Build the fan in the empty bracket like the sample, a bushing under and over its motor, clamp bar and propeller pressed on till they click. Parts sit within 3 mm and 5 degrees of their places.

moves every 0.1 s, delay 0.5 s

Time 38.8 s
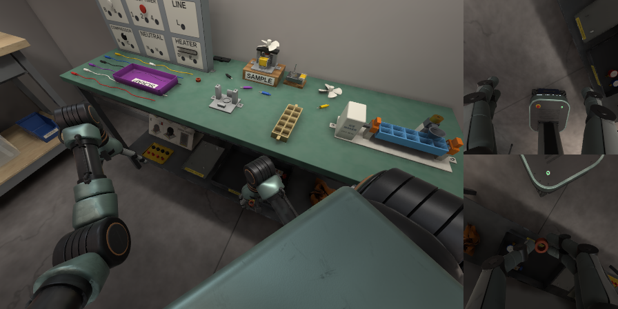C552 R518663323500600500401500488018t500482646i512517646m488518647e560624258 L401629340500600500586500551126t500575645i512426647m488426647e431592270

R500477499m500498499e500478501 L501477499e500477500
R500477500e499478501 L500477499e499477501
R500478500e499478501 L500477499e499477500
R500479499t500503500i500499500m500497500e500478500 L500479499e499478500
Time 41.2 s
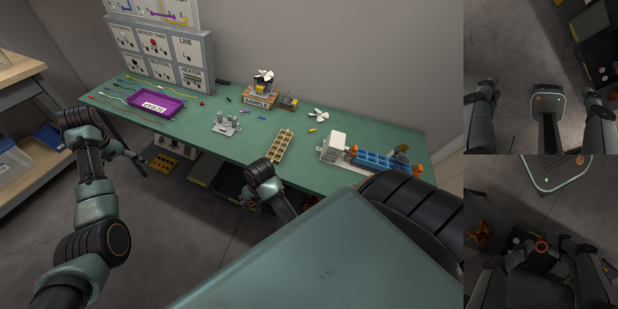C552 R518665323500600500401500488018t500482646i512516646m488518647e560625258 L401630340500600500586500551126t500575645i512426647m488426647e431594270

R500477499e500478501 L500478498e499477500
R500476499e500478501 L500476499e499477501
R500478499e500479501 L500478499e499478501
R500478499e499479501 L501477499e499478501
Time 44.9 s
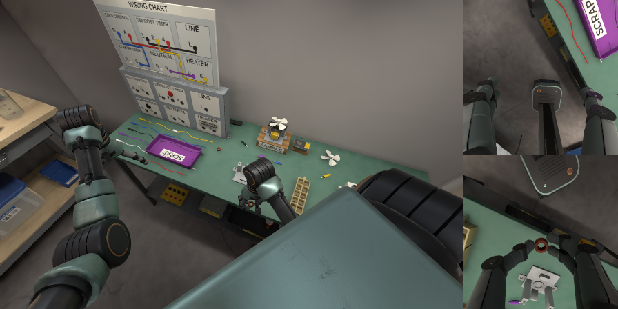C552 R518665323500600500401500488019t500482645i512517646m488518647e560625258 L401631340500600500586500551126t500575645i512426647m488426647e431594270

B527504496
B517502498
B508501499
hold
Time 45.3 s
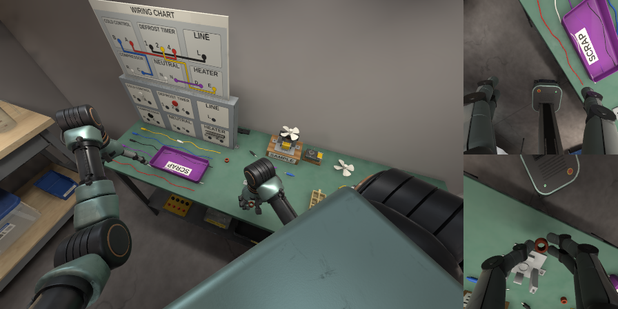C552 R519665322500600500401500488019t500482645i512517646m488518647e561625256 L402631340500600500586500551126t500575645i512426647m488426647e432594269

hold
hold
hold
hold
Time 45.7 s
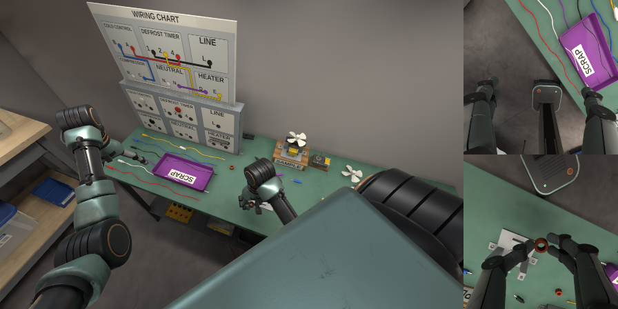C552 R519665322500600500401500488019t500482645i512517646m488518647e562625256 L402631339500600500586500551126t500575645i512426647m488426647e432594268

hold
hold
hold
R509497506500494500500
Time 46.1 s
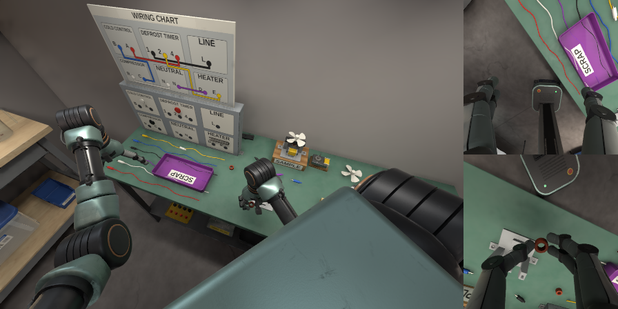C552 R518665323500600500401500488019t500482645i512517646m488518647e560625258 L401630340500600500586500551126t500575645i512426647m488426647e431594270

R517494516500488500500
R525492525500483500500
R528492528500481500500
R527493526500482500500
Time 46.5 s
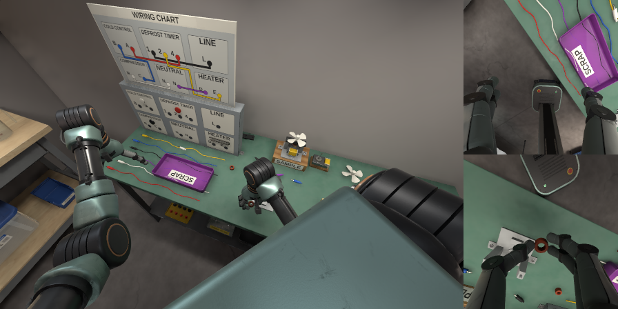C552 R518665323500600500401500488019t500482645i512517646m488518647e561625257 L401631340500600500586500551126t500575645i512426647m488426647e431594269

R524494521500484500500
R520495517500486501500
R516498514500489501500
R511501510501492500500 L499499498
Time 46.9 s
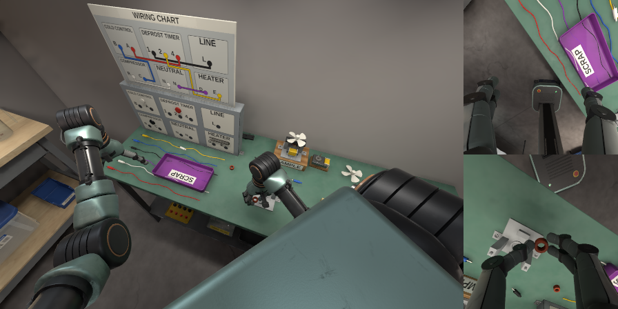C552 R526663330500600500404500471019t500482645i512517646m488518647e577621272 L401631340500600500586500551126t500575645i512426647m488426647e431594270

R507504506501495500500
R503506502
R501507500500499500500
R500505498
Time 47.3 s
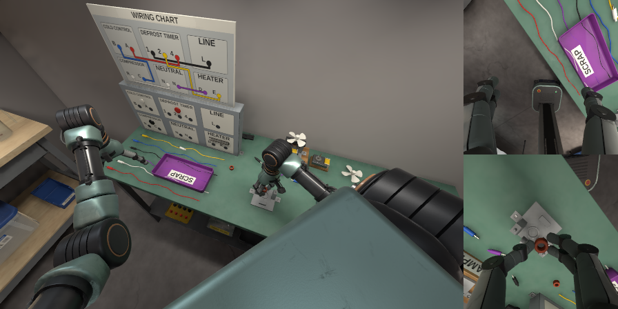C552 R534661338500600500412500452019t500482645i512517646m488518647e589613281 L401630340500600500586500551126t500575645i512426647m488426647e431594269

R500503498
hold
hold
hold
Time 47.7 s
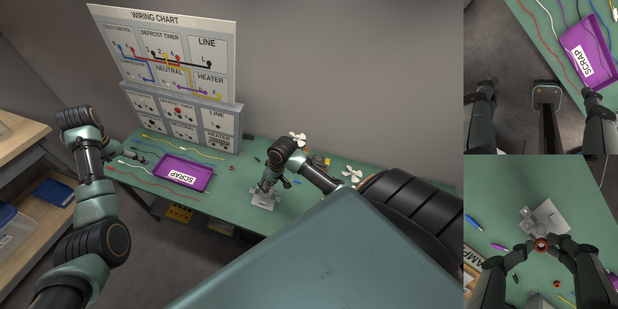C552 R537663342499600500416499445019t500482645i512517646m488518647e592610284 L401630340500600500586500551126t500575645i512426647m488426647e431594269

hold
hold
R499498498
hold
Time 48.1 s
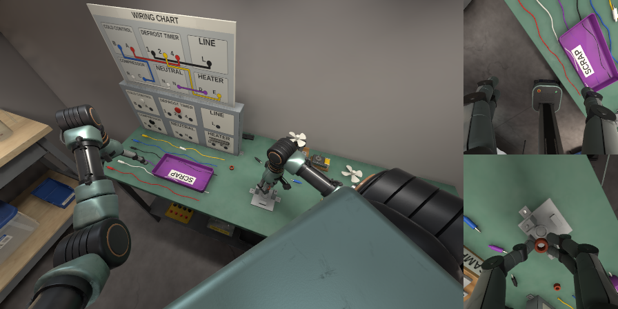C552 R538665341499600500416499445019t500482645i512517646m488518647e592611283 L401630340500600500586500551126t500575645i512426647m488426647e431594269

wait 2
R499499498
R499501498500500499500
R499508498
R500515499
R500520499
R500521499
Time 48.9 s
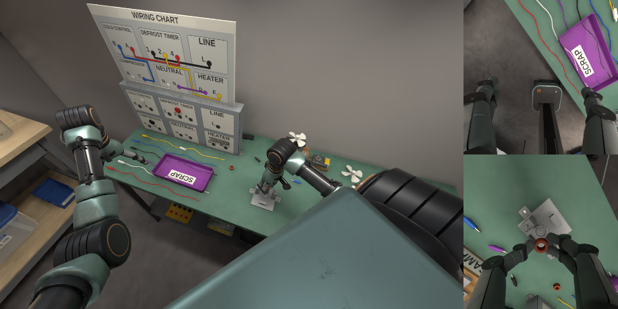C552 R537665341499600500416499445019t500482645i512517646m488518647e592611283 L401630340500600500586500551126t500575645i512426647m488426647e431594269

R500521498
R500518498
R500514498
R500511499
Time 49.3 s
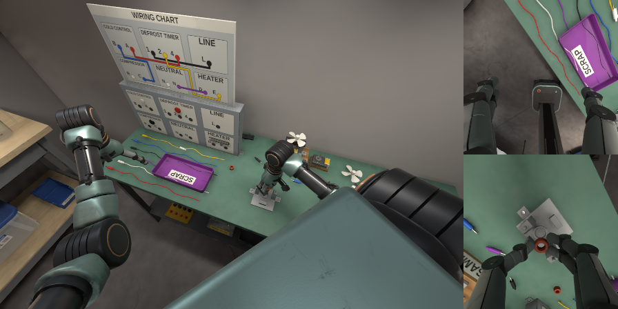C552 R537668341500600500416500445019t500482645i512517646m488518647e589613281 L401630340500600500586500551126t500575645i512426647m488426647e431594269

R500509499
R499507499
R499504499
Rt500502500
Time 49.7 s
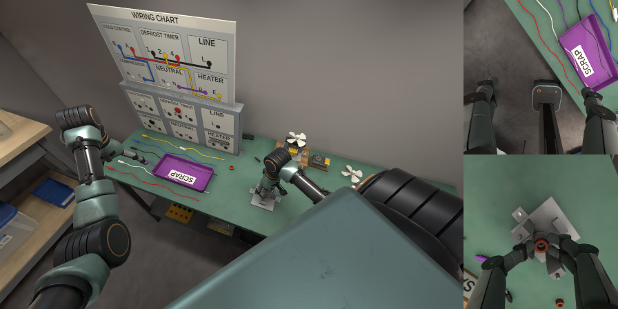C552 R537678341500600499416500445019t500482645i512517646m488518647e585616277 L401630340500600500586500551126t500575645i512426647m488426647e431594269

R501503500t500505498i500498499m500499500
Rt500507498i500497499m500498500
Rt500504499i500498500m500499500
Rt500501500i500501500
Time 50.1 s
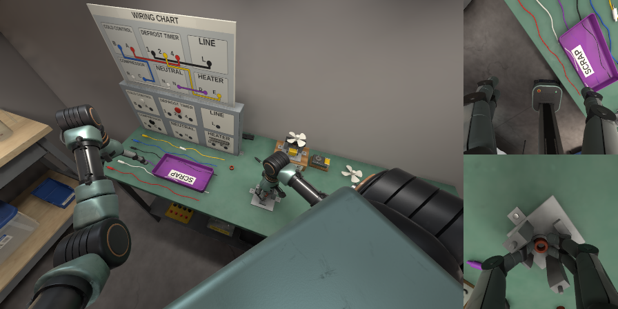C552 R537681341500600500417500445019t500481646i512517646m488516646e583617277 L401630340500600500586500551126t500575645i512426647m488426647e431594270

Rt500498501i500503501m500500501
Rt500496500i500504500m500502500
Rt500496500i500504500
Rm500503501
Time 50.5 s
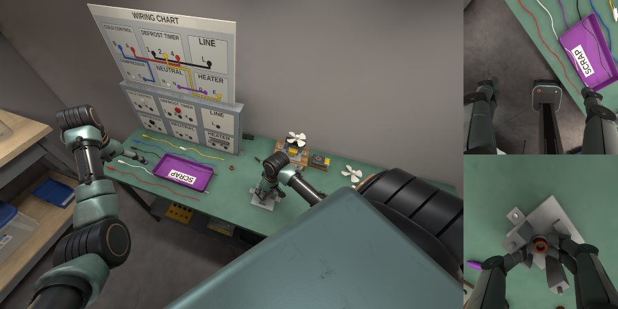C552 R537681342500600500417500445017t500482645i512516646m488516645e583617277 L401630340500600500586500551126t500575645i512426647m488426647e431594270

R501500499
R501491499m500503502
R501480499m500503502
R500471499
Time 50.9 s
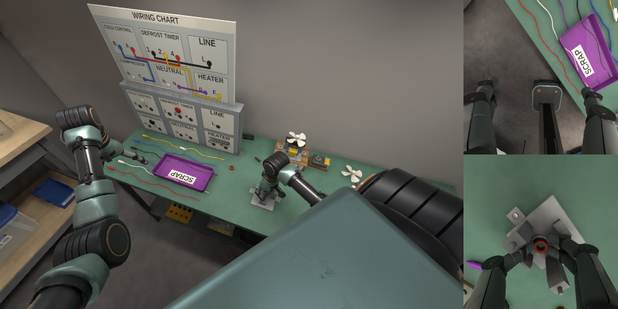C552 R537681342500600500417500445020t500481646i512518646m488516645e583617277 L401630340500600500586500551126t500575645i512426647m488426647e431594270

R500467498t500496500i500505500m500505500
R500466499t500487500i500513500m500514500
R502468502500503500500t500480500i500521500m500521500
R509474513499515500500t500481500i500520500m500520500
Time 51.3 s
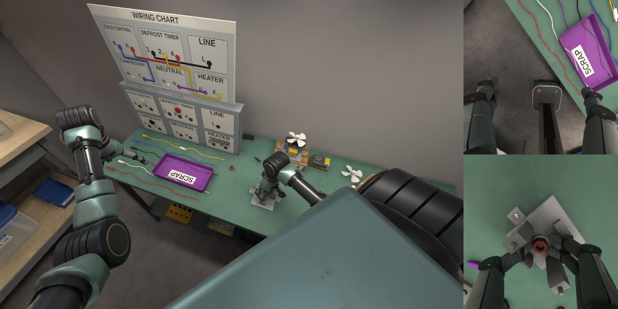C552 R537680341500600500416500445024t500478645i512520646m488518646e584617277 L401630340500600500586500551126t500575645i512426647m488426647e431594270

R518479525497529500500i500513500
R527482538496542500500m500507500
R533484544495548501500
R535480548496552501500
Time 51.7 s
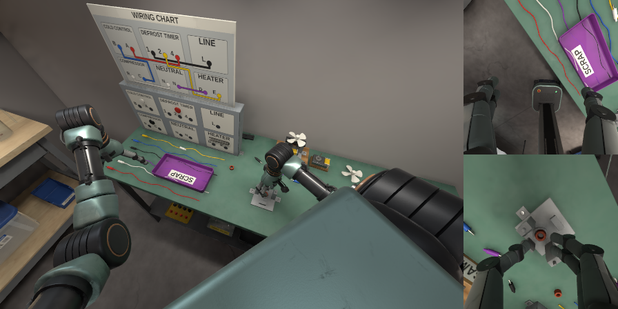C552 R537666341500600500416500445041t500470646i512528646m488528647e591611283 L401630340500600500586500551126t500575645i512426647m488426647e431594270

R535474547497553502500
R532470542499549502500
R531469538499545502500
R529473531499540503500
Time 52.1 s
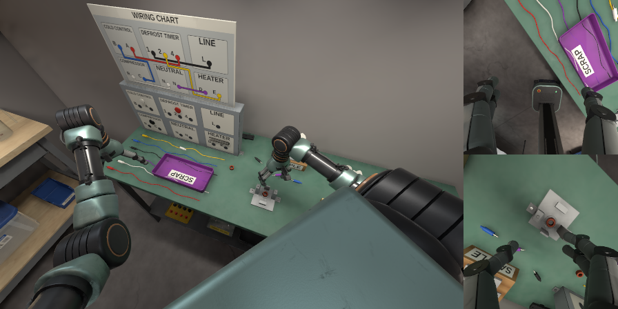C552 R545658353499600496401499487073t500455646i512544646m488544647e599599297 L401630340500600500586500551126t500575645i512426647m488426647e431594269

R530476527498539503500
R537483520496541502500
R544490516493546503500
R548496512492549504500
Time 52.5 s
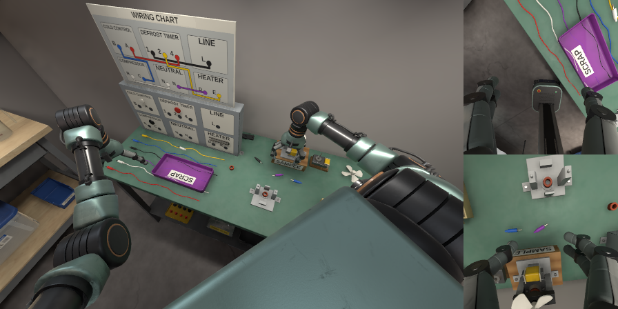C552 R559648372493600494417497555073t500454646i512544646m488545647e605584307 L401630340500600500586500551126t500575645i512426647m488426647e431594269

R547500510492548504500
R545505507494543503500
R540509504497535501500
R540516499499524496500
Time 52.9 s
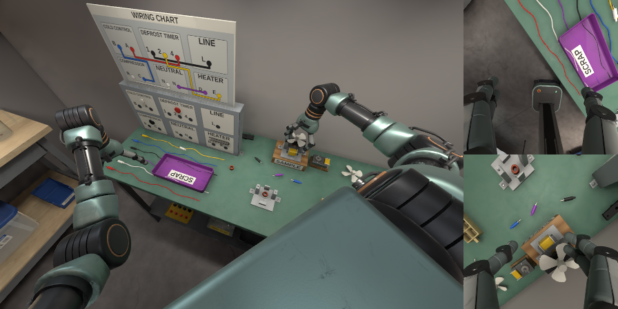C552 R573640383486599496462499592073t500454646i512545646m488545647e609573311 L401630340500600500586500551126t500575645i512426647m488426647e431594269

R538521494500512491500
R535522491500504489500
R532520490500501488500
R526516491500499490500
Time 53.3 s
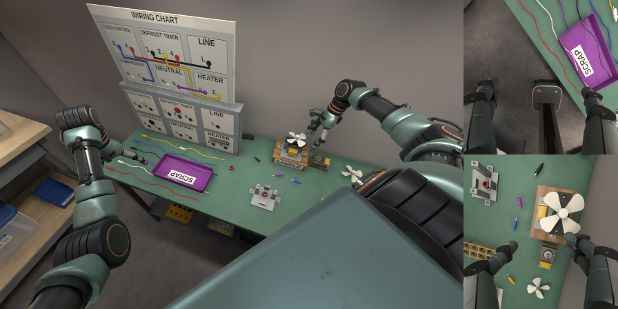C552 R592641388478597497525508596073t500454646i512545646m488545647e610568311 L401630340500600500586500551126t500575645i512426647m488426647e430594269

R519512492500498491500
R512510493500498494500
R507509495501499496500
R503510497
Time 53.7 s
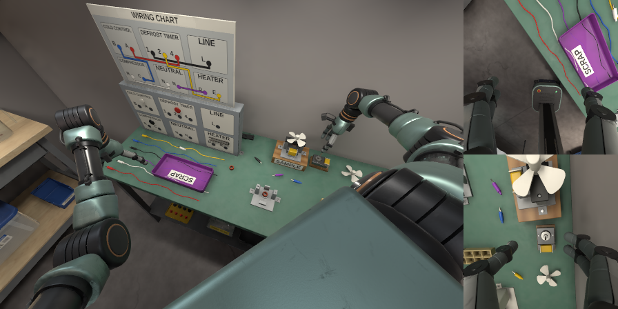C552 R608650387488599500542505591073t500454646i512545646m488545647e610571309 L401630340500600500586500551126t500575645i512426647m488426647e430594269

R500511498
R499508498
R500503498
hold
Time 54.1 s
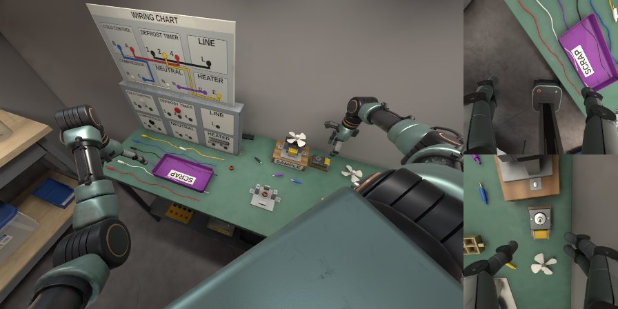C552 R615655384499600499541501591073t500454646i512544646m488545647e610573308 L401630340500600500586500551126t500575645i512426647m488426647e430594269

hold
hold
R499498498
hold
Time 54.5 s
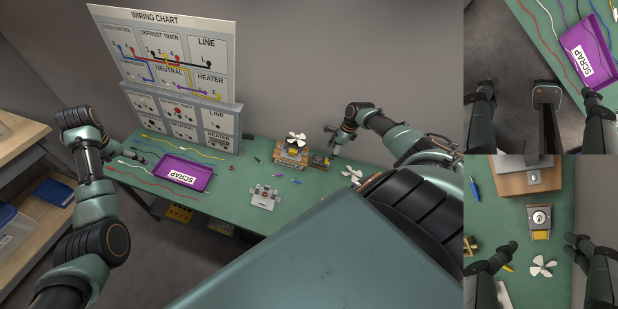C552 R616659384500600500541500591073t500454646i512544646m488545647e608576308 L401630340500600500586500551126t500575645i512426647m488426647e430594269

R499498498
R499498497
hold
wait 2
R500508498
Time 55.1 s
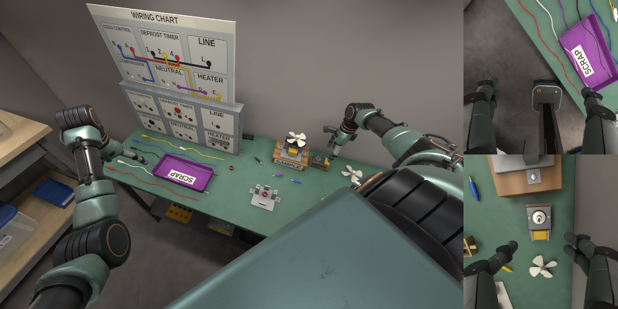C552 R616660384500600500541500591073t500454646i512544646m488545647e608577308 L401630340500600500586500551126t500575645i512426647m488426647e430594269

R500518497
R499525497
R500526498
R499526498
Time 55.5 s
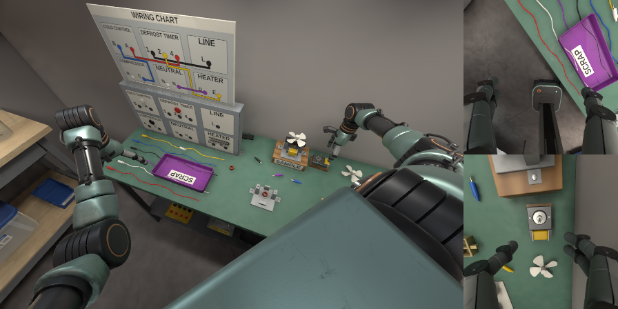C552 R616660384500600500541500591073t500454646i512544646m488545647e609576308 L401630340500600500586500551126t500575645i512426647m488426647e430594269

R499522498500500499500
R499518498
R500512498
R500506498
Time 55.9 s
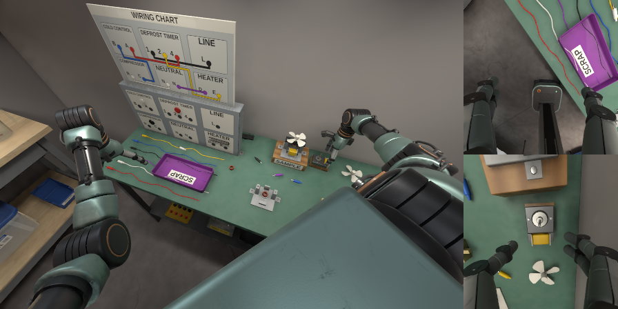C552 R616669384499600500541500591073t500454646i512545646m488545647e603584309 L401630340500600500586500551126t500575645i512426647m488426647e430594269

hold
hold
Rt500504500i500496500m500496500
Rt500512500i500488500m500488500
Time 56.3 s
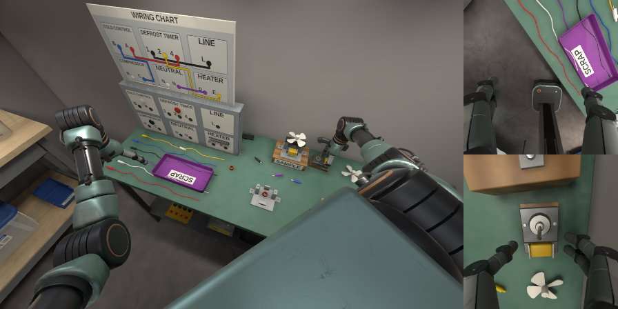C552 R616678384500600500541500591073t500454646i512545646m488545647e597590311 L401630340500600500586500551126t500575645i512426647m488426647e431594269

Ri500488500m500488500
Rt500501500i500499500m500499500
Rt500511498i500492499m500492499
Rt500526493i500480496m500480496
Rt500539484i500469491m500469491
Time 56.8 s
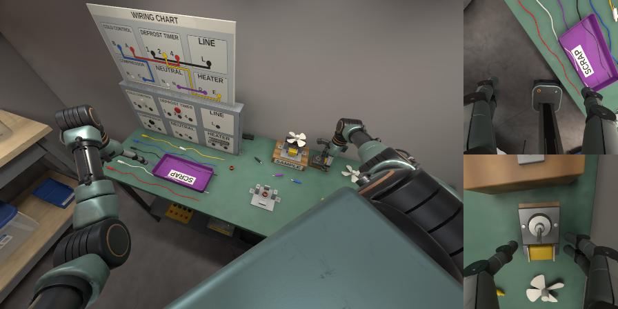C552 R616678384500600500541500591069t500456646i512543646m488543647e597590312 L401630340500600500586500551126t500575645i512426647m488426647e431594269

hold
R499497498t500535487i500471492m500472492
R499490498t500531489i500473493m500474493
R500482498t500529490i500475493m500476493
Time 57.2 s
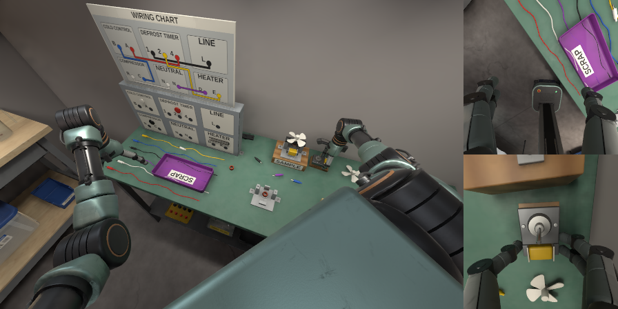C552 R616678384500600500541500591052t500466645i512534646m488534647e597590312 L401630340500600500586500551126t500575645i512426647m488426647e431594269

R500475498t500527491i500476494m500477494
R500473498t500526492i500477495m500478495
R499477498i500478495
R499485498t500525493m500479495
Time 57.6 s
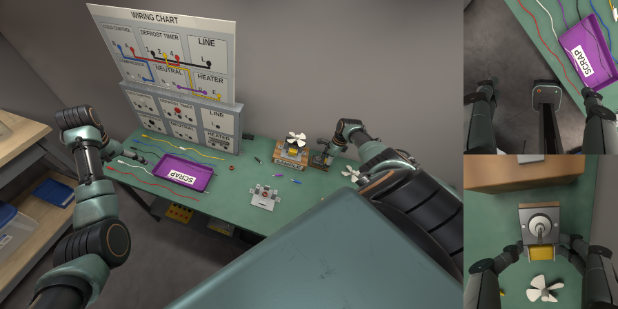C552 R616678384500600500541500591049t500467645i512534646m488534646e598590311 L401630340500600500586500551126t500575645i512426647m488426647e430594269

R499492498
hold
Rt500524493i500479495m500480495
Ri500480495
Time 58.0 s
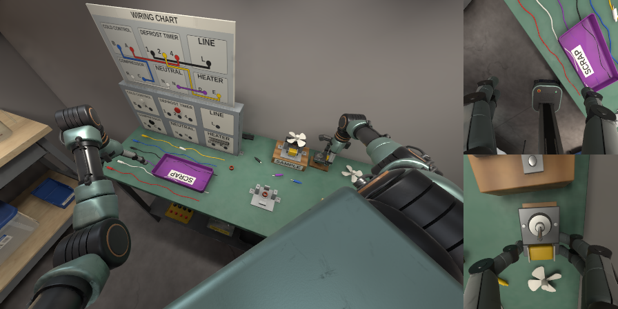C552 R616670384501600500541500591050t500467645i512534647m488534647e604584309 L401630340500600500586500551126t500575645i512426647m488426647e430594269

hold
Rm500481496
R501498497
R506499494499499494500
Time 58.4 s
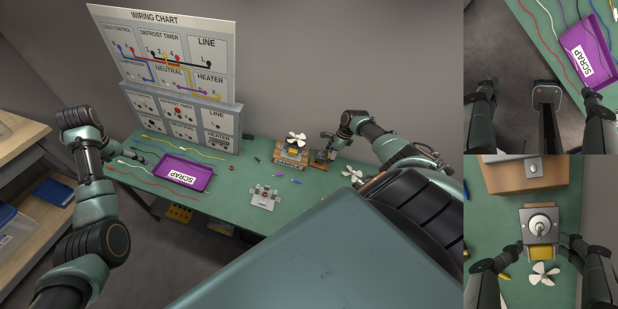C552 R616668384500600500541500591050t500467645i512534647m488534647e604583308 L401630340500600500586500551126t500575645i512426647m488426647e430594269

R514499490497498487500
R522497486496496478500
R528495484497495471500
R526493484498492466500
R518491485500489465500
R501492485503488467500
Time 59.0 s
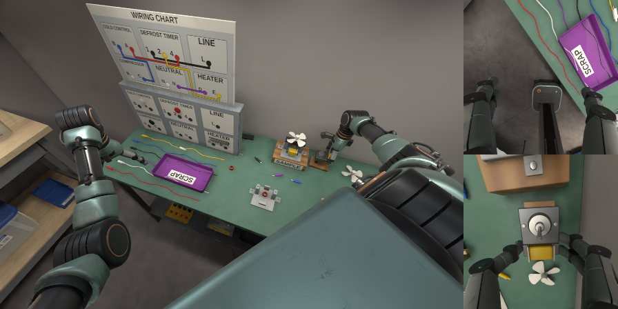C552 R617668383503600499540499592050t500467645i512534647m488534647e604583308 L401630340500600500586500551126t500575645i512426647m488426647e430594269

R483494485506488472500
R469495485507488477500
R462492484508489482500
R455486481512491486500
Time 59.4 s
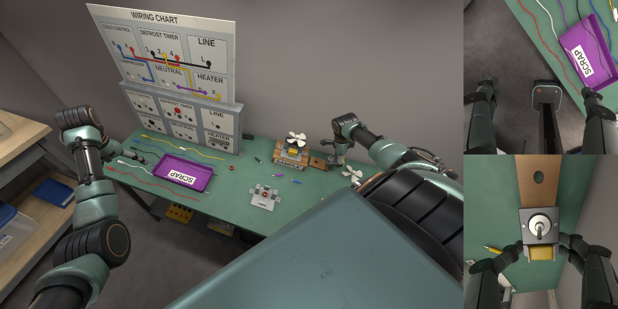C552 R629667377546589497529488595050t500467645i512534647m488534647e605587303 L401630340500600500586500551126t500575645i512426647m488426647e430594269

R449482478516493490500
R443482477521500500500
R440485478525508511500
R442491484526514522500
